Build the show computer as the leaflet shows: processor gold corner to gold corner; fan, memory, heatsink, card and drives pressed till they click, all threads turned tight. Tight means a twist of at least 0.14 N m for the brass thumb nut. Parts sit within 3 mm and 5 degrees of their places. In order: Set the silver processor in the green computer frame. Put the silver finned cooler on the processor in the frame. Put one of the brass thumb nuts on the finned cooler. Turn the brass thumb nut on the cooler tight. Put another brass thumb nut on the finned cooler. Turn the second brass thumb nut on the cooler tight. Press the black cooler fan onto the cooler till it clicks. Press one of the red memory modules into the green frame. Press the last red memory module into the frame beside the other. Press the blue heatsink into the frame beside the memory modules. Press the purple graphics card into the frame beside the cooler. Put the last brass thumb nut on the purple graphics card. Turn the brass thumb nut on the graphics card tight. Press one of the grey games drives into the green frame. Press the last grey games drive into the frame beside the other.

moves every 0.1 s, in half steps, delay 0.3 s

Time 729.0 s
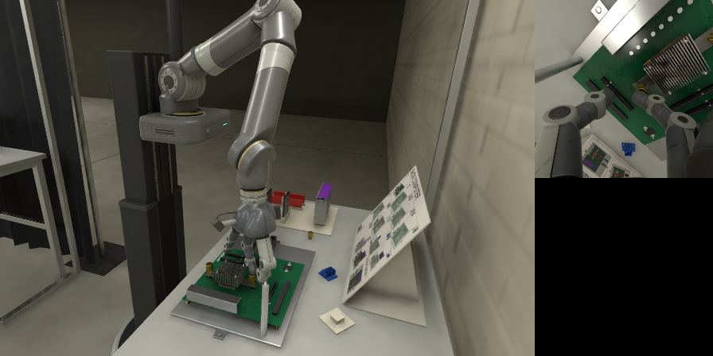C520 R497620413506599487463514592024t500475676i530624657m500522677r470624657e506475483

R490498503499550502500e521532532
R498490503
R500492503
R502496501498502499500m500506501
R503500500m500500499
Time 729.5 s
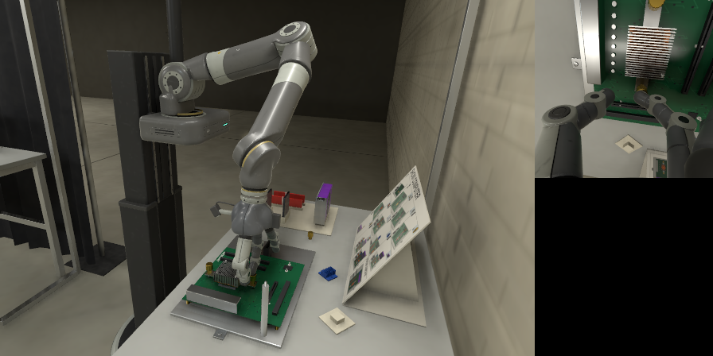C520 R493619412496599487532513594029t500475676i530624657m500527679r470624657e519491496

Rm500489497
Rm500487497
Rm500489497
R503500500500480500500
R511500499500444500500
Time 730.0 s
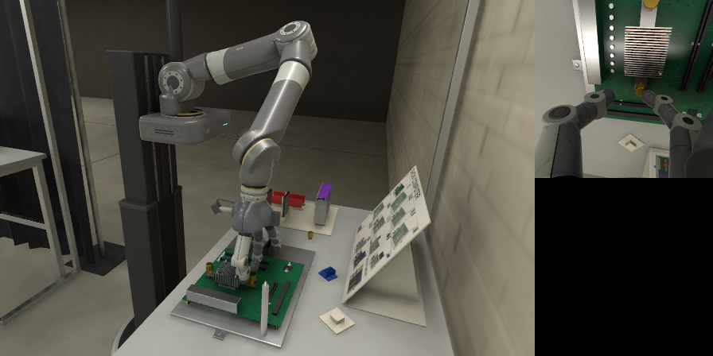C520 R493618413496599487533514593037t500475676i530624657m500535681r470624657e520491497

R515498497500420500500
R516500499500414500500
R515500504500412500500e454444449
R517500508498412499500e446440446
R514498508498410499500e451454455
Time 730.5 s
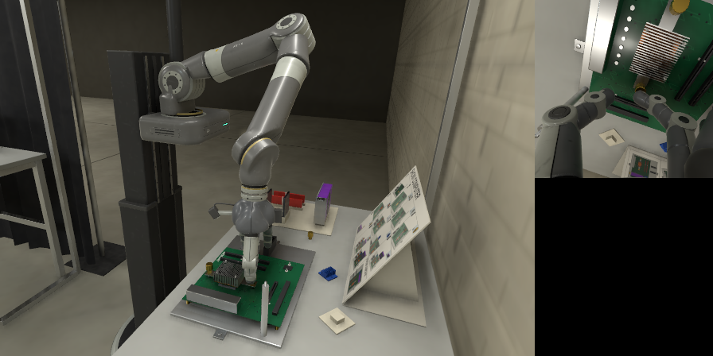C520 R495618412501599486498514599026t500475676i530624657m500524678r470624657e516485494

R513498513500408500500e458468460
R511498516500406500500e459472461
R508500516500404500500e459476461
R504500518500398500500
R503500520502394501500
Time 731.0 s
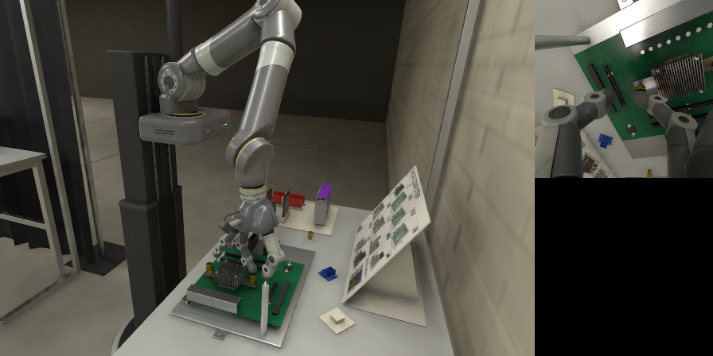C520 R500618415511599491423514562026t500475676i530624657m500524678r470624657e504472482

R497500520502392501500
R493500519501390498500
R489500517501392498500
R483500515502392501500
R483500512502392501500
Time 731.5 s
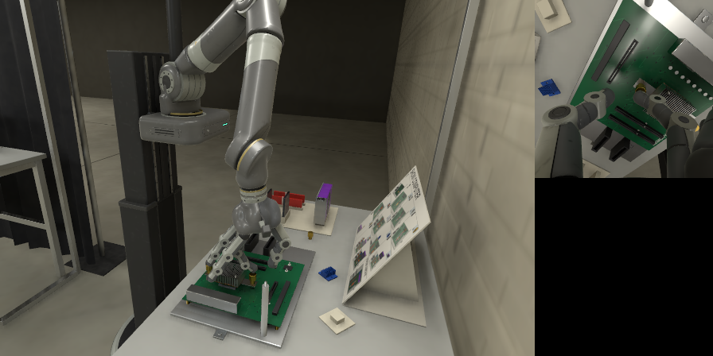C520 R501618420513599503406513469026t500475676i530624657m500524678r470624657e494467472

R481500508500392500500
R479500504500392500500
R480500500502392501500
R481500495500392503500
R482500491499394502500
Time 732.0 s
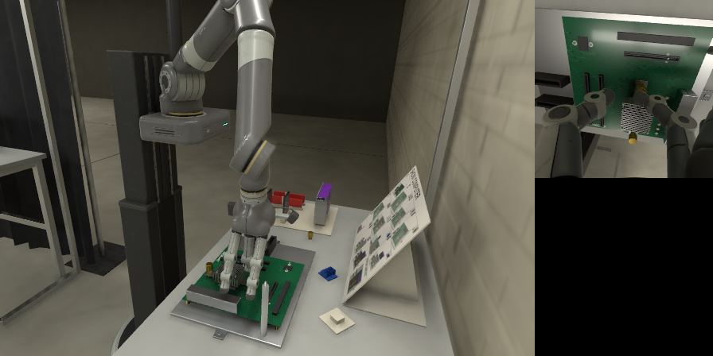C520 R496618424503599513481513403026t500475676i530624657m500524678r470624657e486465466

R483500487500394500500
R487500485500392500500
R492500481499392502500
R495500481499392502500
R499500482499392502500
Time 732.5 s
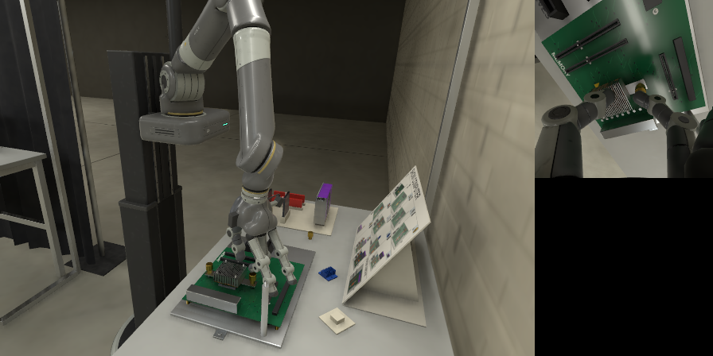C520 R491618422490599509575513435026t500475676i530624657m500524678r470624657e481464463

R503498480499392502500
R507498481500394500500
R511500483500394500500
R514500485498392499500
R517500488498392499500
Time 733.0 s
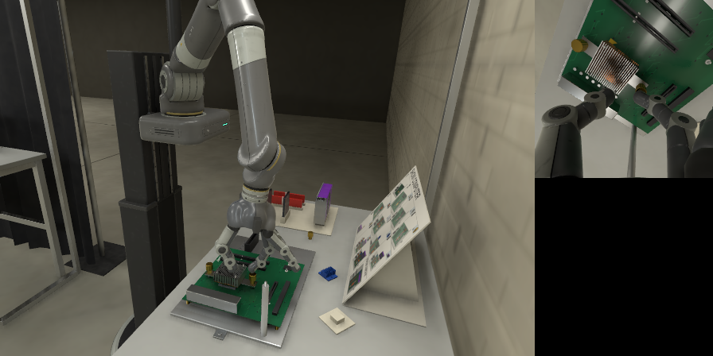C520 R490618416487599495593514534026t500475676i530624657m500524678r470624657e476463461

R519500495498392499500
R520502497500398500500
R512508497500436500500
R503518500498484499500
R493516502498540499500
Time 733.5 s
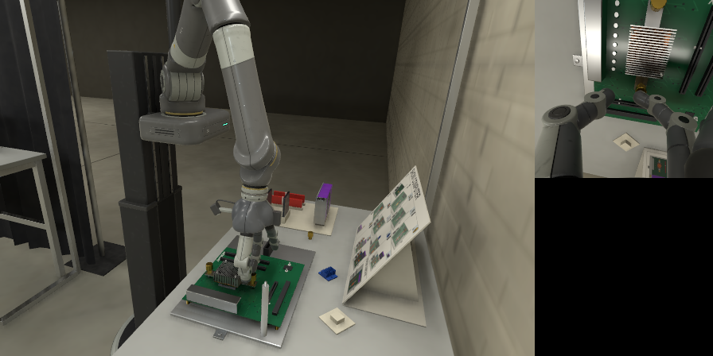C520 R494618413498599486516514598026t500475676i530624657m500524678r470624657e466461456

R486508502500586500500
R480506503500608500500m500503502e552504525
R479506507500614500500m500504503e549506525
R480506513500612500500m500505503e543508520
R482506517500612500500
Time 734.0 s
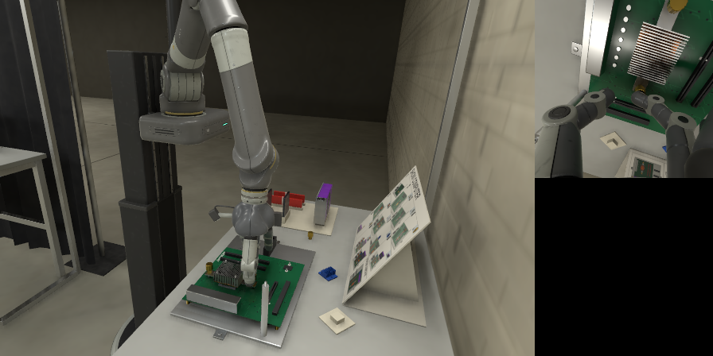C520 R494620413498599486519514597023t500475676i530624657m500521676r470624657e468463455

R487506517500612503500m500507503
R491506521500612503500m500507504
R497508523502612501500m500507504
R500508523502612501500m500508504
R504508524502612501500m500510504
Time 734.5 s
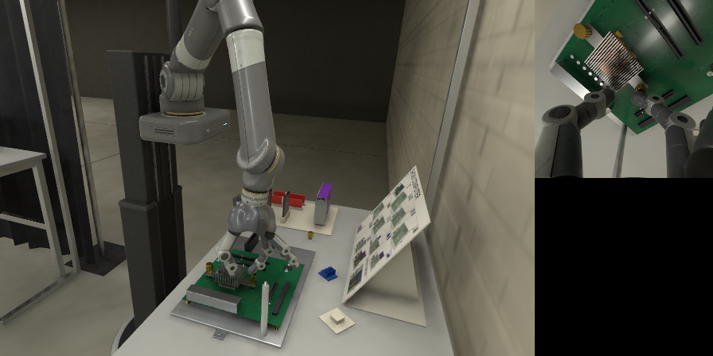C520 R490620416488599495594513531023t500475676i530624657m500521677r470624657e478464460

R508508522502612501500
R514508518502612501500m500511504
R519508515502612501500
R520510510503612500500m500512503
R521510506503612500500
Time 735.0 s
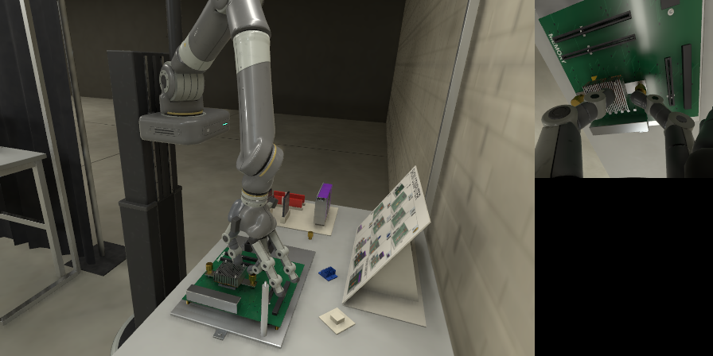C520 R491620422491599509573513433022t500475676i530624657m500520677r470624657e482466462

R523508500503610500500m500513504
R524508496501610498500m500513504
R522508492500612500500m500514504
R518508486501612498500m500515504e530514520
R516508482501612498500e530514520
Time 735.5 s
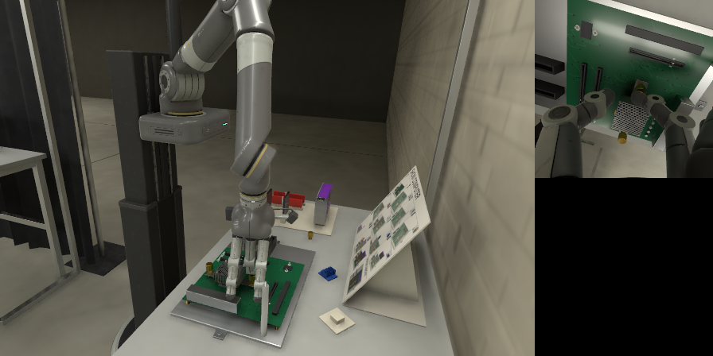C520 R496620424503599513478514403023t500475676i530624657m500521677r470624657e487467465

R510508480501612498500m500516505
R506508476501612498500
R500510477500610500500
R496510479500606500500m500516505
R493510479500604500500m500517505
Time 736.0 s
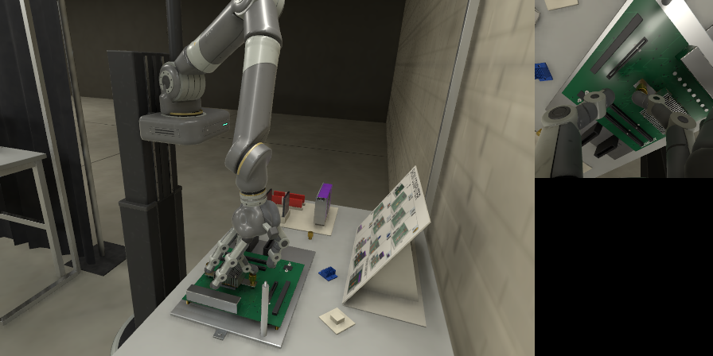C520 R501620420514599504405514472024t500475676i530624657m500522677r470624657e494469471

R488510483500600500500
R485510486498596499500m500517505
R483510489498592499500m500518505
R481510493500588500500e545546543
R482510494500588500500m500519505e554564552
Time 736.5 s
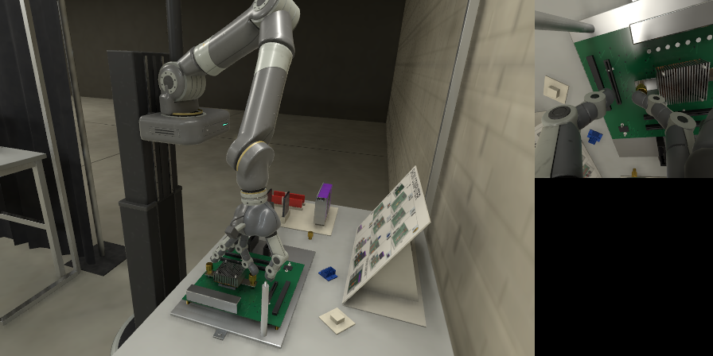C520 R500620415511599492425514564024t500475676i530624657m500522677r470624657e505474481

R484510498499586502500e546562548
R483510502499586502500e535552540
R485508503498578499500m500518505e527544531
R492500504498546499500e514522518
R498492503
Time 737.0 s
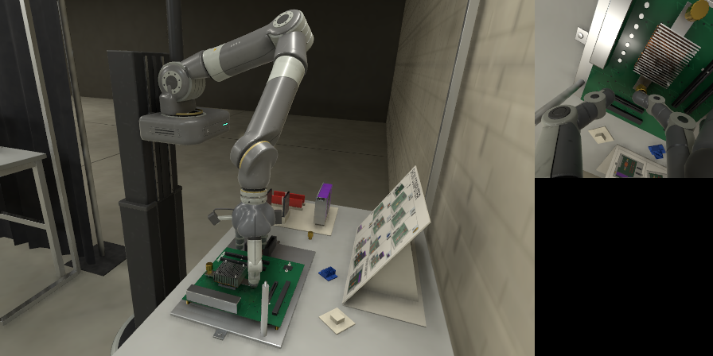C520 R495620412501599487498513599025t500475676i530624657m500523678r470624657e516486492

R500494503m500515503
Rm500509501
Rm500503500
Rm500500499
R504500501500492500500m500498498
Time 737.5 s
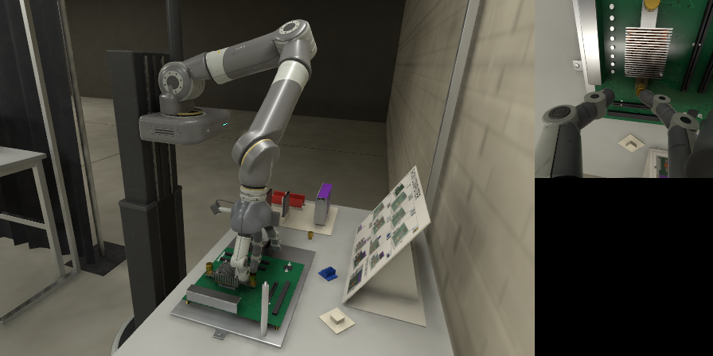C520 R493618413496599487533514593037t500475676i530624657m500534682r470624657e519490497

R511500499500460500500m500495498
R515500497500428500500m500491498
R514500498500416500500m500491498e467450462
R516500502500414500500e451438449
R516498505498414499500m500496499e448444450
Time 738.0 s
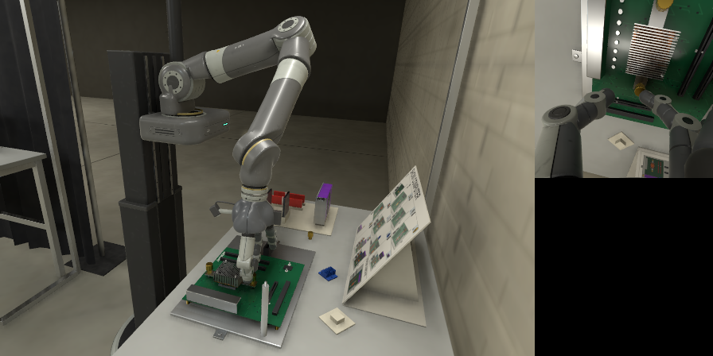C520 R494619413499599486513514598034t500475676i530624657m500532680r470624657e518488496

R515498507498412499500e455458457
R514500511500410500500e459466458
R512500514500408500500
R508500516500402500500
R507500518501396498500
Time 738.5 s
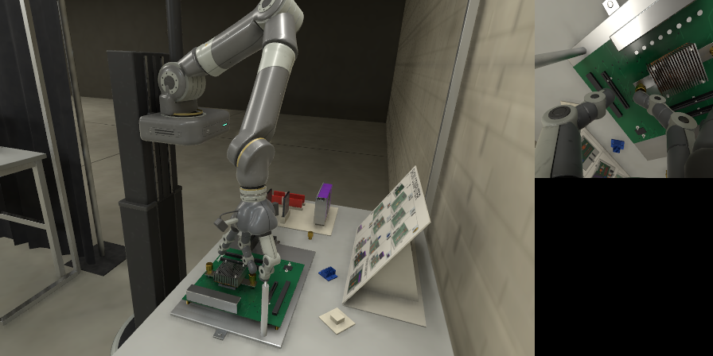C520 R499619414509599489435514575026t500475676i530624657m500524678r470624657e507474484

R503498520503392500500
R498498522502388501500
R494500521500386500500
R491500518500386500500
R485500516500386500500
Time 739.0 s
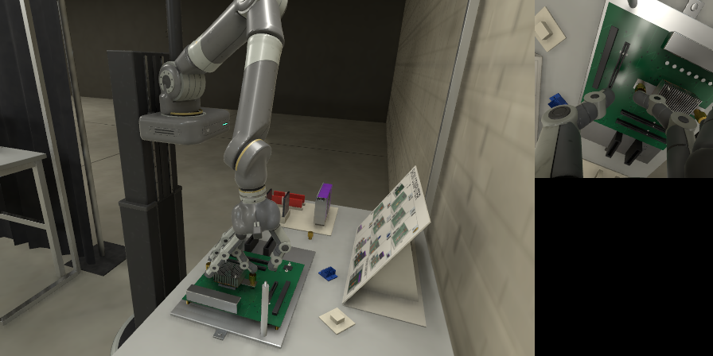C520 R501618419514599502402514486026t500475676i530624657m500524678r470624657e495468473

R482502514502386501500
R478500508502388501500
R479500504502388501500
R478500498500386500500
R479500494500386500500
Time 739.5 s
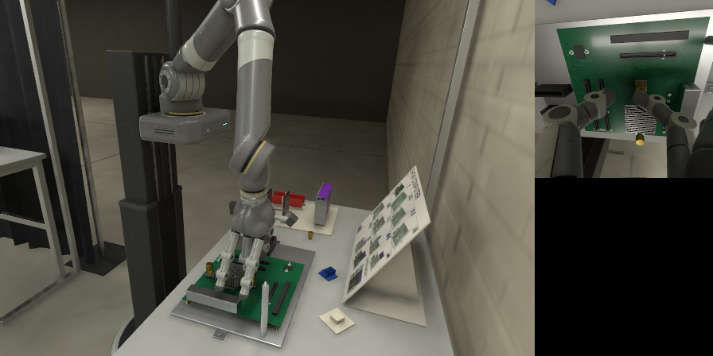C520 R497619424505599512469513406026t500475676i530624657m500524678r470624657e487466467

R480500490500386503500
R484500488500386503500
R488500483500388500500
R490500480500388500500
R493500479499388502500
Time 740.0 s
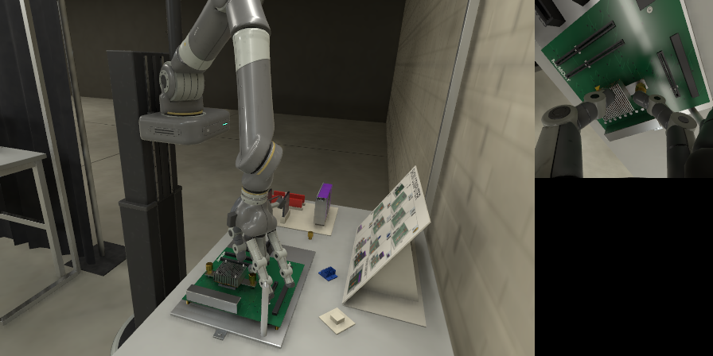C520 R491619422491599510570513430026t500475676i530624657m500524678r470624657e482465463

R500500480499388502500
R507500481499386502500
R510500480498386499500
R512500484498388499500
R515500487500388500500
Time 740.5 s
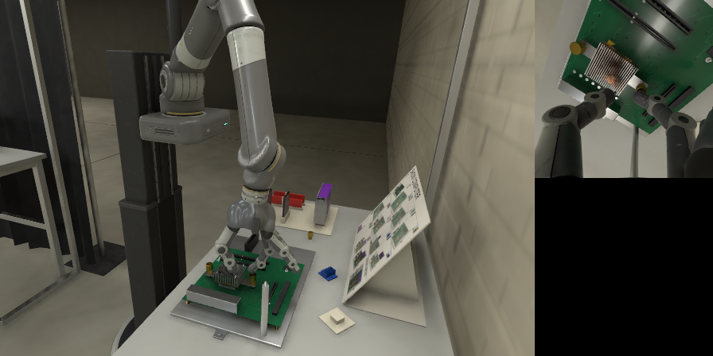C520 R490619417487599496594514531026t500475676i530624657m500524678r470624657e477463460

R520500490500386500500
R519502495498398499500
R511512499498442499500
R502518501500494500500
R490514503500552500500
